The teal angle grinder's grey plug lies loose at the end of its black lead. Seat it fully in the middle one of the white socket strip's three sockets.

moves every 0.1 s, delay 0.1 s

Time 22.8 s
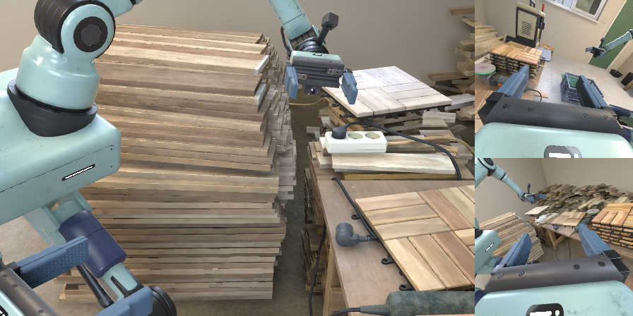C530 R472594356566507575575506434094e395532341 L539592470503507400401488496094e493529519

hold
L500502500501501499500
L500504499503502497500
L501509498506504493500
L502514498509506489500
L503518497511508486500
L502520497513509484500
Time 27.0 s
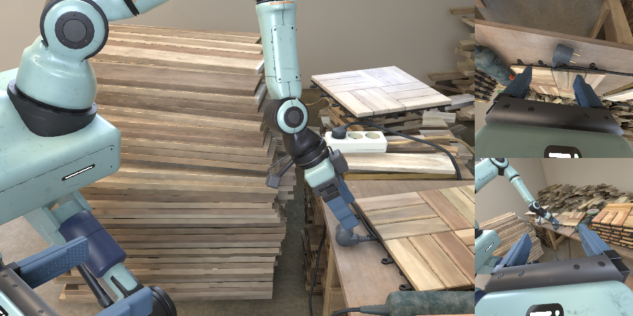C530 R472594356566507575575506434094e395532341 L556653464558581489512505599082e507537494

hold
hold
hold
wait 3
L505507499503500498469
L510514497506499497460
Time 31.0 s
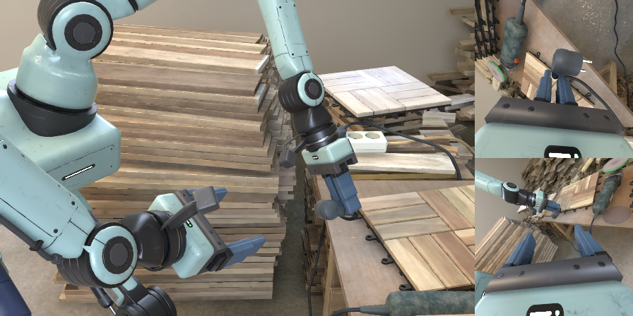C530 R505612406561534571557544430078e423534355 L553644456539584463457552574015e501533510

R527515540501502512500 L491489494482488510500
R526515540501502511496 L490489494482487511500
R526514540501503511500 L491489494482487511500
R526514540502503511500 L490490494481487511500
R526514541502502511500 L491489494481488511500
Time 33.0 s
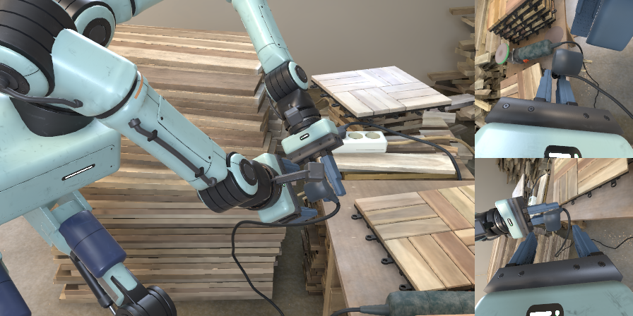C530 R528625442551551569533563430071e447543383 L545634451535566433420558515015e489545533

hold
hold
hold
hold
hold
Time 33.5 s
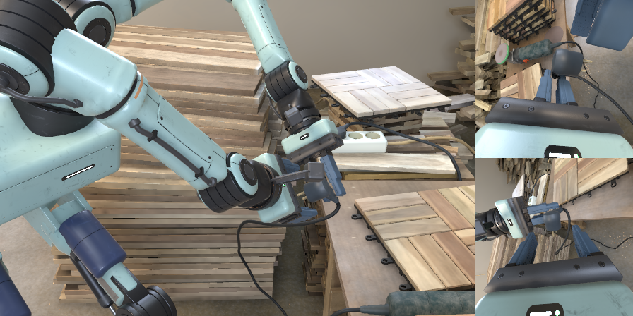C530 R528625442551551569533563430071e448543383 L545634451535566433420558515015e489545533

hold
hold
hold
hold
hold
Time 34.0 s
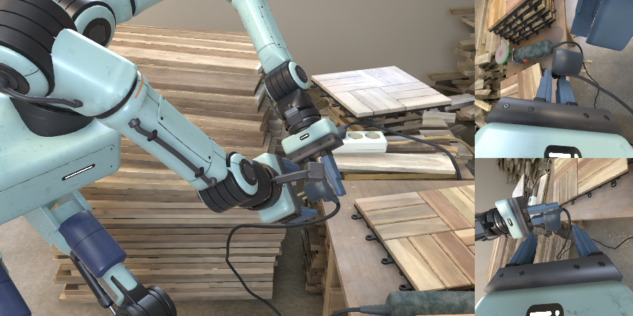C530 R528625442551551569533563430071e448543383 L545634451535566433420558515015e489545533

hold
hold
hold
hold
hold
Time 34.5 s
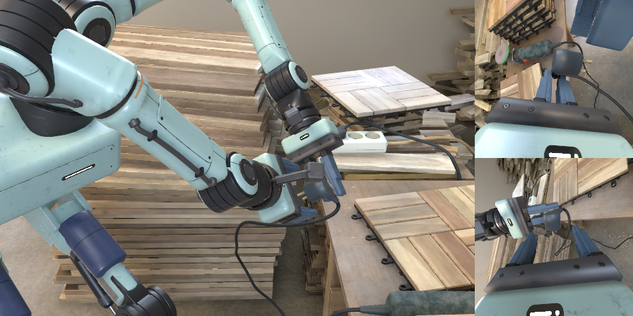C530 R528625442551551569533563430071e448543383 L545634451535566433420558515015e489545533

hold
hold
hold
hold
R504503505499501501489
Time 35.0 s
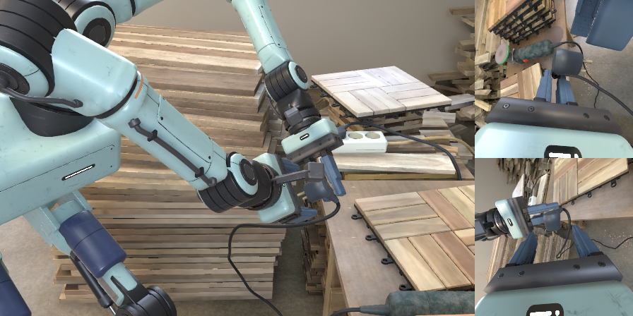C530 R528625442551551569533563430071e448543383 L545634451535566433420558515015e489545533

R508507510498501502481
R513511517498501502500
R515514519498501502500
R513512517
R510509513
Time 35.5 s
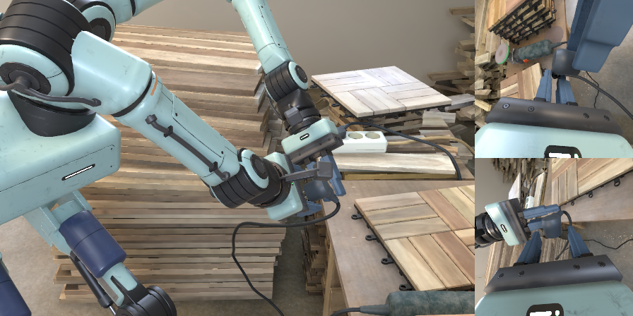C530 R533629448550554568530562428052e451547391 L545634451535566433420558515015e489545533

R505506507
R503502503
hold
hold
R500500500
R500500500499500500460
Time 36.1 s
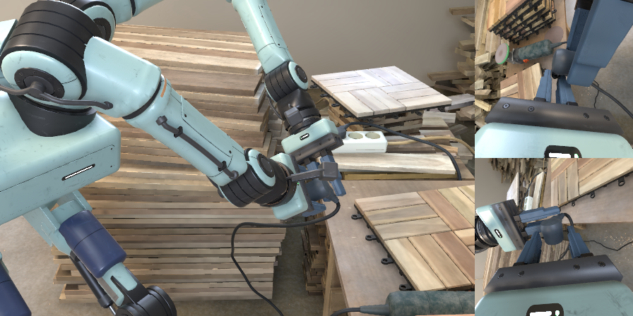C530 R534631450550554567530562427052e452549393 L545634451535566433420558515015e489545533

R500500500500500500460
R500500500500500500460
R500500500500500500490
R500500500500500500490
R500500500500500500490
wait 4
L500500500500500500519
hold
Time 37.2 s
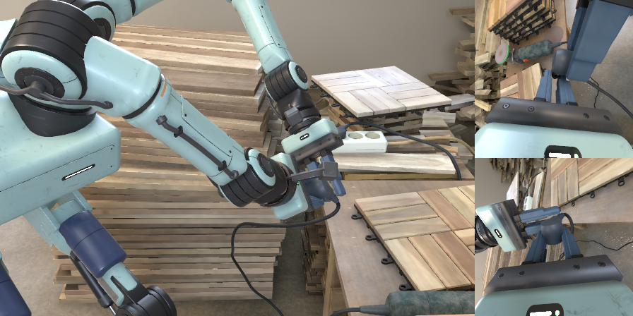C530 R534631450550554567530562427033e452549393 L545634451535566433420558515016e489545533

hold
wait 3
L499498502
L497495505
L493488512500500500510
R499499500 L490482518
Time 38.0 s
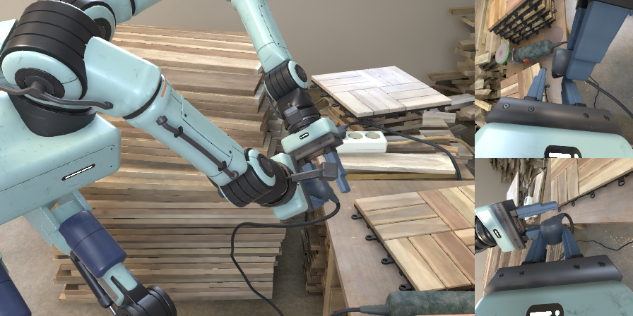C530 R534631450550554567530562427033e452549393 L544633452535566433420558515034e487543534

R497498501500498498500 L487478522500502500509
R494497503499494494500 L484478521499505501500
R491497505499489491500 L483480517499508502504e488465493
R487496507499485488500 L482482514499511503500e493467487
R485495508500483486500 L483484512499512504504
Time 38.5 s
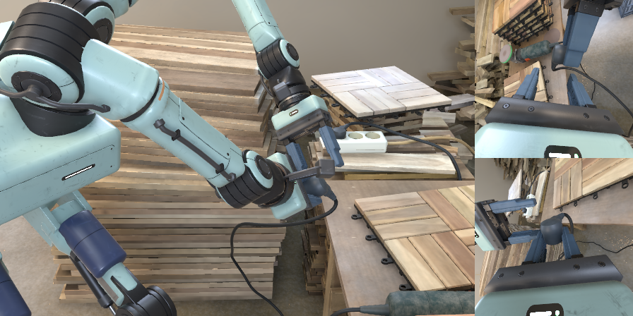C530 R533630451549552570537559429033e451549391 L539625459532566432420557518057e481533535

R484494508500482485500 L483485511499513504500
R484493509500482485500 L482486511499513504504
R484493509499482485500 L483486510500514504500
R484494509499482485500 L483486510500514504504
R484494509499482485500 L483486509501514504500
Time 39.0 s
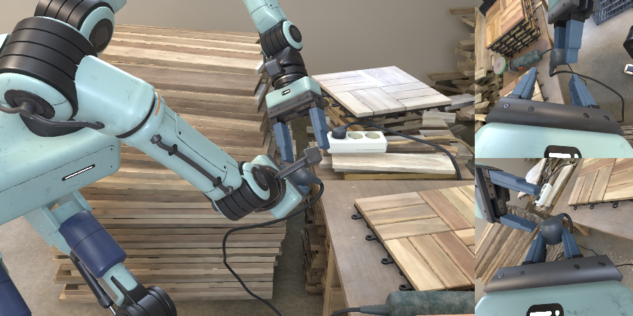C530 R526628455539542582568547443033e451552387 L531618464513566426422553534069e480521528

R485494509499482485500 L483486508501513504500
R484493510499482485500 L483487508501513504500
R485493509500482485500 L484488507502513504500
R485493509500482485500 L484488507502513504500
R485493509500482485500 L483488505503513504500
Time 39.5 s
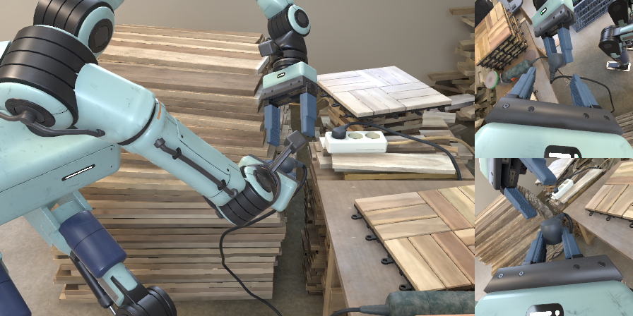C530 R519625458525536590589529464033e451555387 L524612468495568427427548549069e480515523

R485493510499482484500 L483489505503513504500
R485493511499481485500 L482490505503513504500
R485493510499481485500 L482490505503513505500
R485493510499482485500 L481490504504513505500
R485493510499483485500 L481491504504513505500
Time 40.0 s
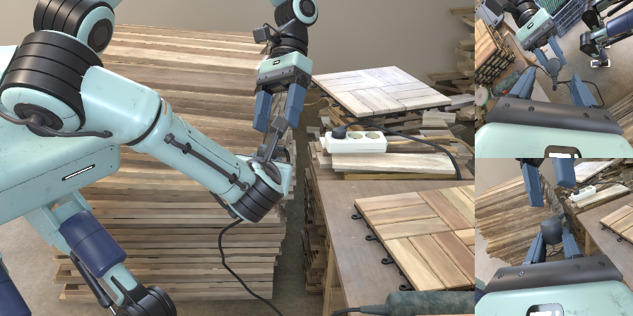C530 R513622463507533594599507490033e452556390 L516608470477570432435541564069e480511518

R487493509500484486500 L483492503504511504500
R490495507500487489500 L486494503503508504500
R493497505500491493500 L491496502502506503500
hold
L498499500
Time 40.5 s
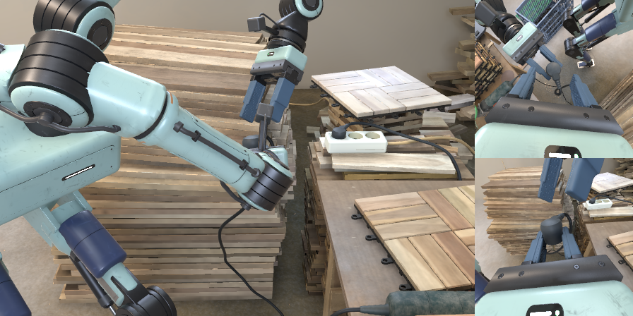C530 R508620466495533594599491509033e453557393 L510605471465571440443535574069e480509514

hold
hold
hold
hold
hold
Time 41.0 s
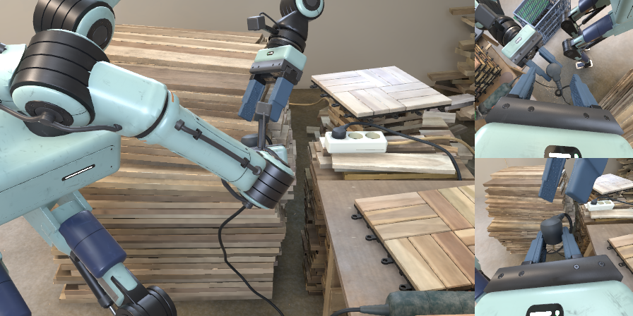C530 R508620466494533594599490510033e453557393 L510605471464571440443534575069e480509514

hold
L498505496501500500489
L495510492501499500479
L492516487
L490519484501500501500
L491517486
L493513489
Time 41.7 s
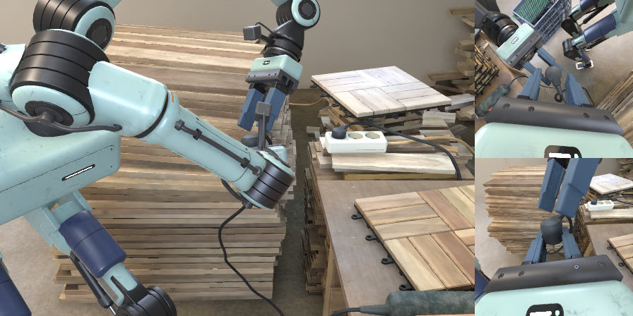C530 R508620466494533594599490510033e453557393 L507610467464572441442533575048e482511515

hold
hold
hold
hold
L500500500500500500460
L500500500500500500460
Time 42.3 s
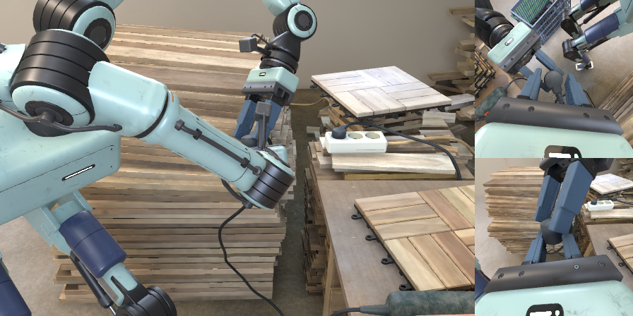C530 R508620466494533594599490510033e453557393 L506612465464572441443533575048e483512515

L500500500500500500461
hold
hold
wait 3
R499499500500498499519
hold
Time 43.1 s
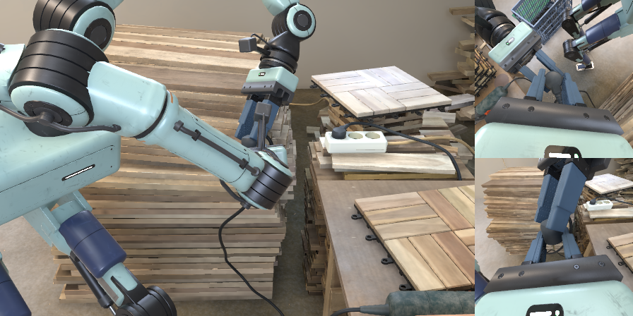C530 R508620466495533594599491508033e453556392 L506612465464572440442533574034e483512515

hold
hold
hold
hold
R500499496
R501497490
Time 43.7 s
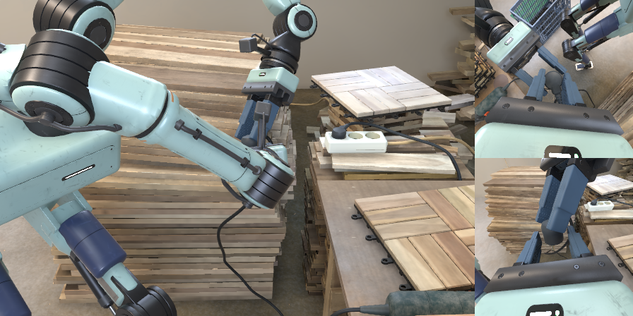C530 R508619466494533594599490510052e453557393 L506613465464572441443532575034e483512515

R501493479
R502489469
R502486460499500500505 L501501501500498500500
R502484455e493488484 L504501504500495500500
R501485456500500500503 L509503510500490501500
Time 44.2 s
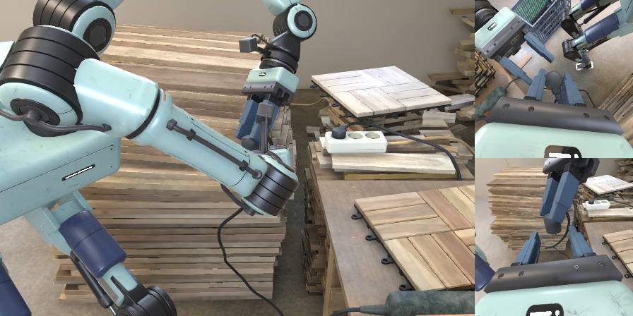C530 R509615453494534594599490510057e451553387 L506613465465572440441532574034e483512515

R501487462 L514504516499485502500
R501491473 L518505520499481503500e494508517
L521506523499478504500
R500498495 L522507525499476504500
L522507525499476504500
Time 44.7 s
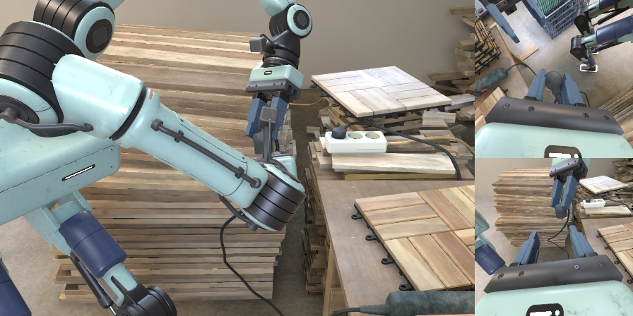C530 R509611442494533594599490510060e449552383 L514615473479570432422530555034e481515521

L522507526499476504500
L522507526499476504500
L522507526499476504500
L522507527500476504500
L522506527500476504500
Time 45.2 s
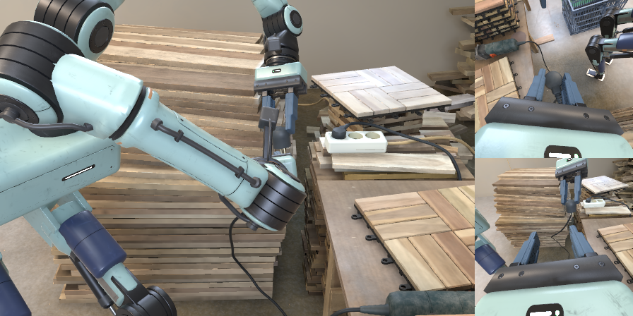C530 R509611442494533594599490510060e449552383 L523618484499568427406525524034e478518527

L523507527500476504500
L522507527499476504500
L522507527499476503500e493508513
L522507528499476503500e492507513
L522507528499476504500e494507511
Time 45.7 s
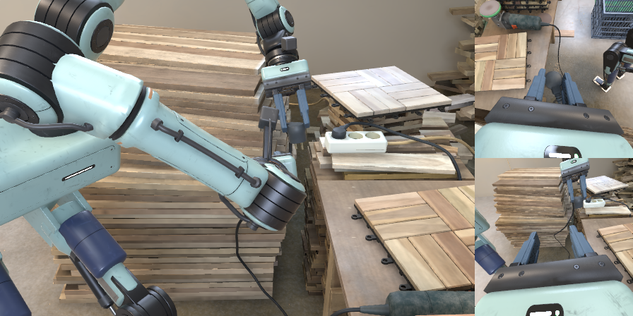C530 R509611442494533594599490510060e449552383 L532621496521568430402519490034e476520531

L522507528499476504500e495506509
L522507529500476504500e496506508
L522507529500476504500
L522507529500476504500
L522507529499476504500
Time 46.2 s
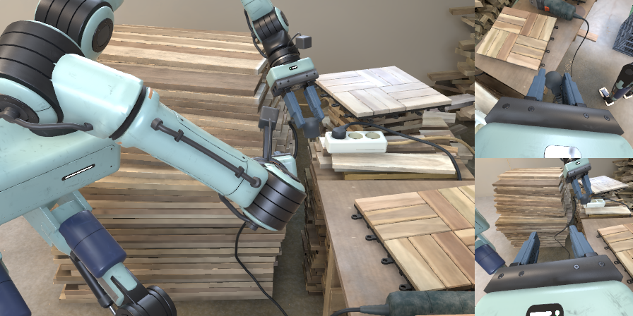C530 R509611442494533594599490510060e449552383 L541624508539570440411513457034e474523535

L522507530499476503500
L521507530499476504500
L520508530500476504500
L521507530500476504500
L520507529500476504500
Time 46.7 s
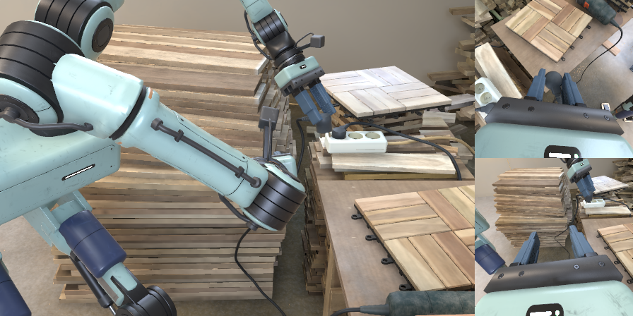C530 R509611442494533594599490510060e449552383 L550627521553572456430508429034e474525536

L520507529499476504500
L520508530499476504500
L520508531500476504500
L520508531500476504500
L519507530500476504500
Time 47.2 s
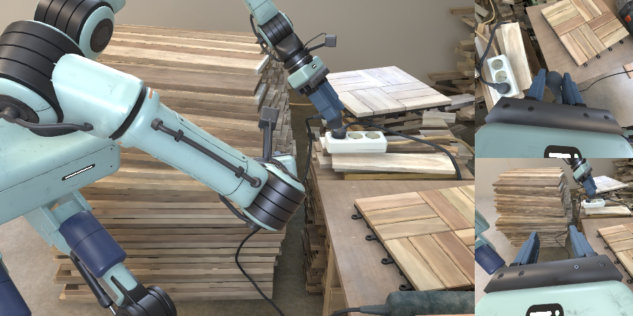C530 R509611442494533594599490510060e449552383 L558630533561575475459503409034e477528536

L519507531500476503500
L519507530500476503500
L518507531500476504500
L518507531499476504500
L518507531499476504500
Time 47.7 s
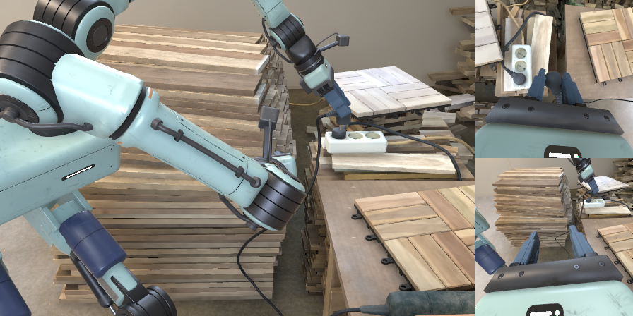C530 R509611442494533594599490510060e449552383 L566634546562579496492501400034e483531533

L518508530499476504500
L518508530500476504500
L519509531500479503500
L520512531500482503500
L519518530501488502500
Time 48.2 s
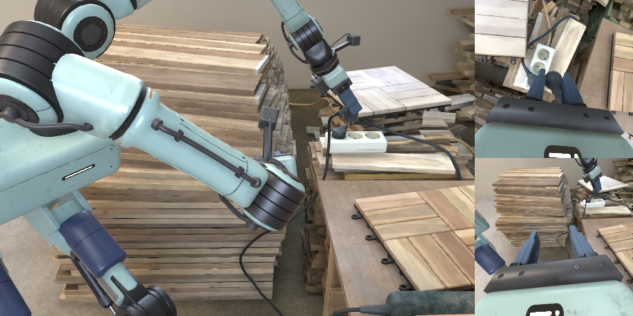C530 R509611442494533594599490510060e449552383 L574638559556582514524500403034e496538521

L518523526501493501500
L513524521
L509521513
L504515507
hold
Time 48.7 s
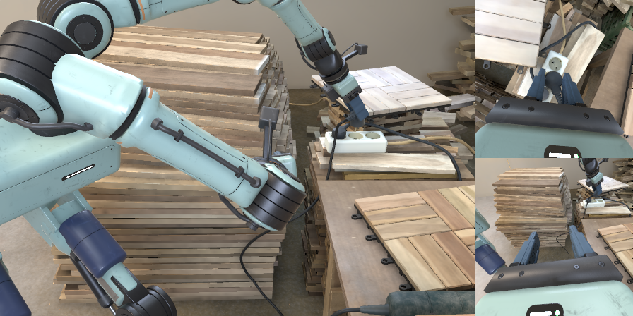C530 R509611442494533594599490510060e449552383 L579647567554582517530501405034e502553519

hold
R500500500
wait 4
L501503501
L501507503500499500500
L502512504
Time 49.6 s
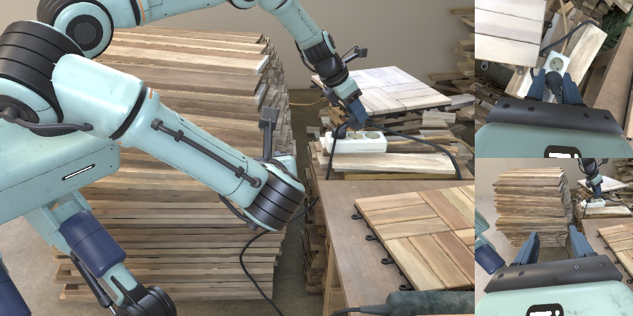C530 R509611442494533594599490510060e449552383 L579648567554582518530501405034e502554519

L502515504
L502514503
L501512502
hold
hold
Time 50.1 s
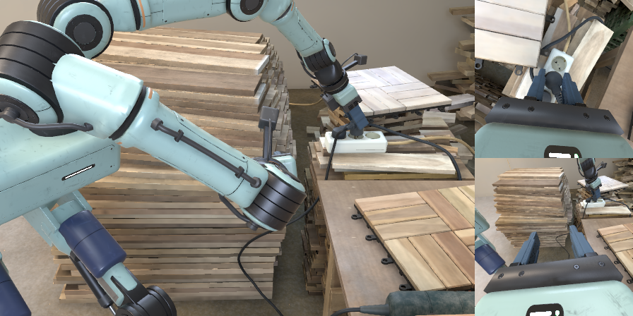C530 R509611442494533594599490510060e449552383 L579653568553583517531500405034e502560519

hold
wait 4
L501502501501500499500
L501503502502500499500
L501505502
L501506501
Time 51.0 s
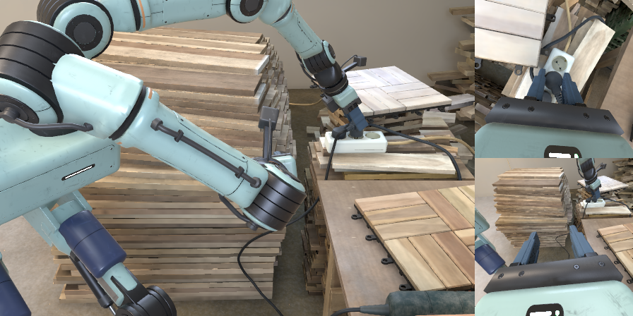C530 R509611442494533594599490510060e449552383 L579654569553582518531501405034e502561519

L501507501
L501508501
L501508501
L501509500
L501508500
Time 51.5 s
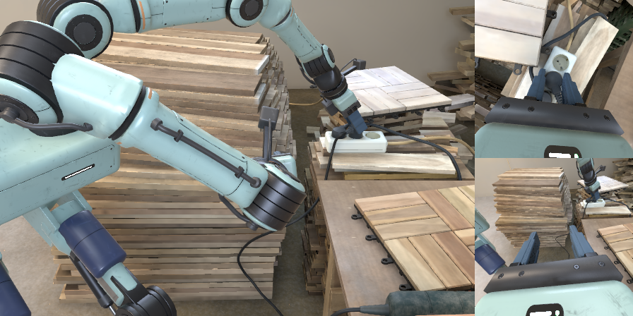C530 R509611442494533594599490510060e449552383 L579656569554582519531502405034e502563520

hold
L501506500
hold
hold
hold
L501507500
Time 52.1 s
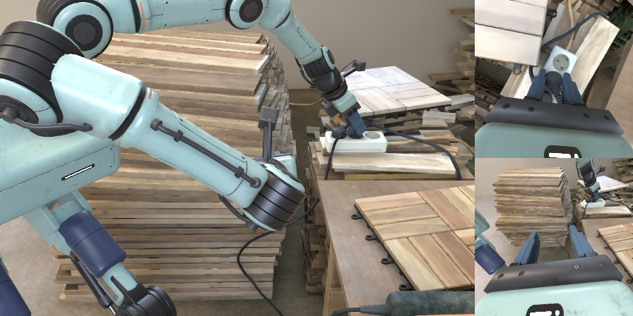C530 R509611442494533594599490510060e449552383 L579657569554582519531501405034e502564520

L501510500
L501512499
L501514499
L501516499
L500517499
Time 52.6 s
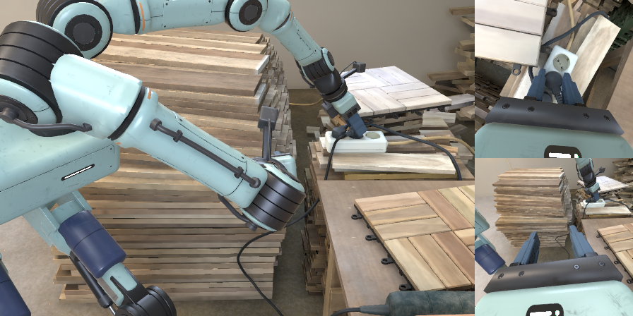C530 R509611442494533594599490510060e449552383 L580658569554582519531502405034e502565520

hold
hold
hold
L500509498
L500503498499500500510
L500502498499500500506
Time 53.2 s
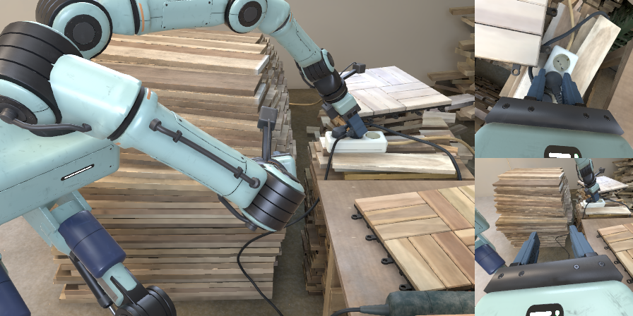C530 R509611442494533594599490510060e449552383 L580658569554582519531502405034e502566520

hold
hold
hold
L500501499
hold
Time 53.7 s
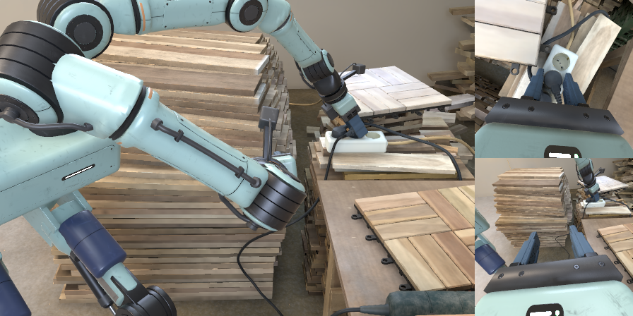C530 R509611442494533594599490510060e449552383 L580659569554582519531501405040e502565520

hold
L500499500
L500497500
L500495500
L500494500
L500495500
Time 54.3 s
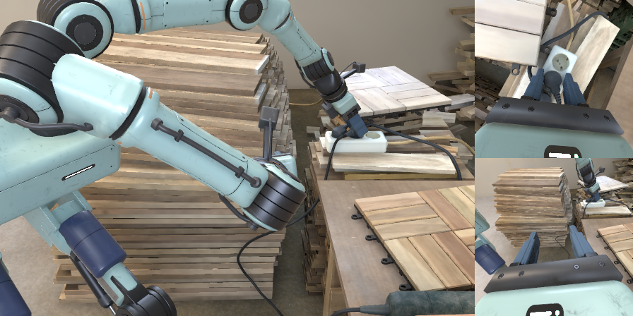C530 R509611442494533594599490510060e449552383 L580657569554582519531501405040e502564520

hold
L500498500
hold
L500500500500500500460
L500500500
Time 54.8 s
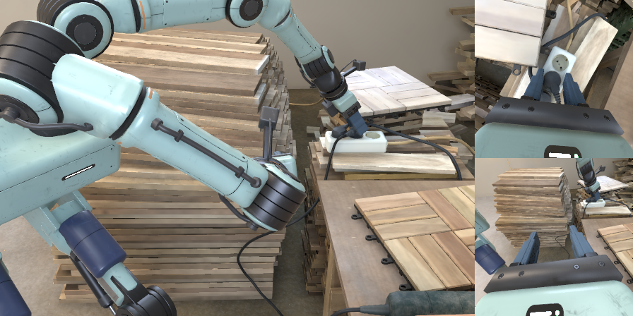C530 R509611442494533594599490510060e449552383 L580656569554582519531501405033e502563520

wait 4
L500503500
L500506500
L500508500
L500511500
L500513500
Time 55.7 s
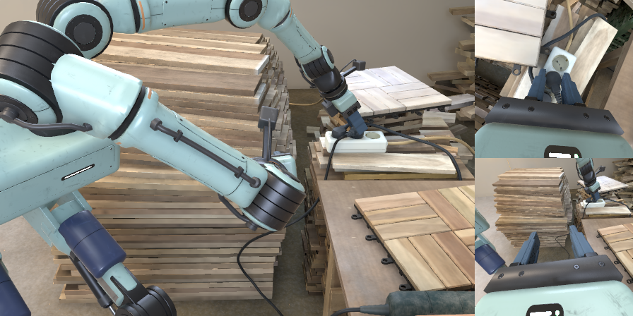C530 R509611442494533594599490510060e449552383 L580656569555582518531501405032e502564520

L500515500
hold
hold
L499515500500500501500
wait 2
L499515499
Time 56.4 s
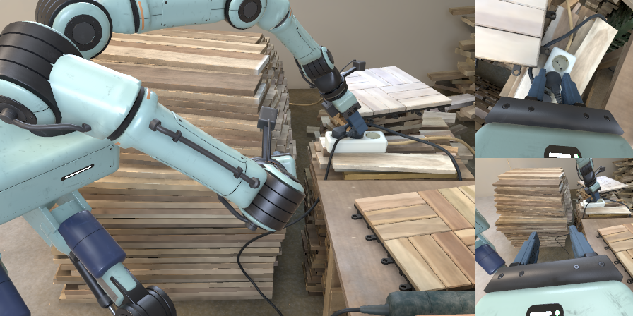C530 R509611442494533594599489510060e449552383 L580657569555581519531501405032e502564520

L498516499
L498516498
L498517497
L497517497
hold
hold
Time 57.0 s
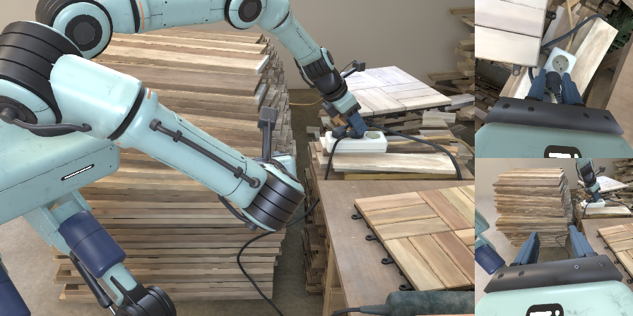C530 R509611442494533594599490510060e449552383 L580657569555581520531502405032e501564520

L496516496
hold
hold
hold
L496517497
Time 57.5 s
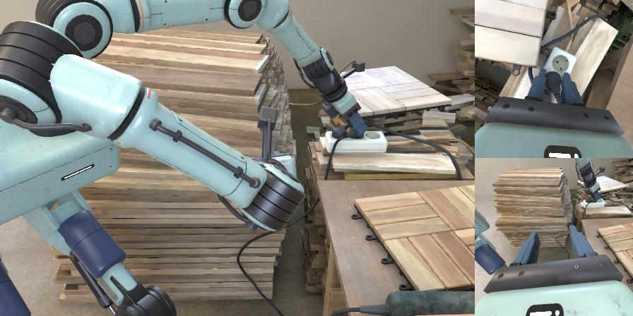C530 R509611442494533594599490510060e449552383 L580657569556581520531502405032e501564521

hold
L495518497
L495519497
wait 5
L495520497
L494521496
L494522496
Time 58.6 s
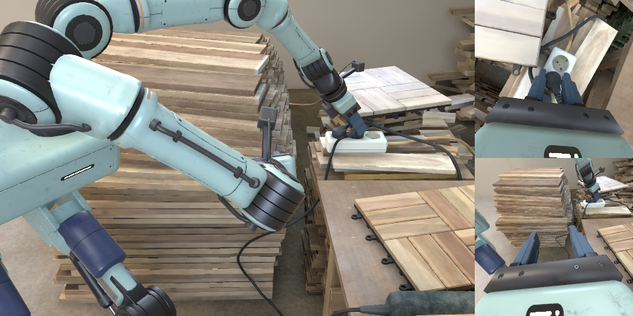C530 R509611442494533594599489510060e449552383 L580657569556580520531501405032e501564521

L493523496
L493524496
hold
hold
hold
